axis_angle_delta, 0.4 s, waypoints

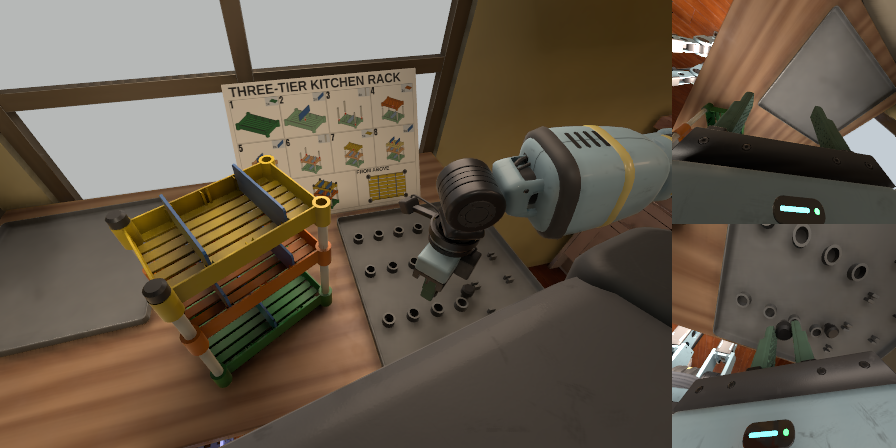R 309 -308 87, 0 0 -100, 45 -89 0, 22. L 519 339 275, 1 0 -100, 95 30 1, 80. Base. Camera 106 -33 545, 64 -29 -71, -41 -91 0

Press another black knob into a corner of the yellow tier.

right position: 7.1 6.1 13.2; rotation: -0.17 0.99 0.00 0.2; gripper: 0.0
left position: 0.0 0.0 -0.1; rotation: 0.11 0.99 -0.12 0.1
base: 0.0 0.0 0.0
